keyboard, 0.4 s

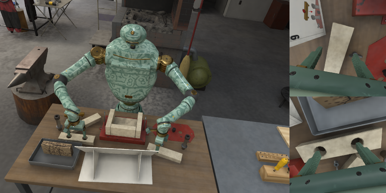R -334 1053 840, 0 100 0, -100 0 6, 92. L 200 1040 787, 1 100 0, 31 -1 95, 78. Base. Camera 1108, 7 63 77, 99 -10 0

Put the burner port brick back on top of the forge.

R> f1 s1 L> f2
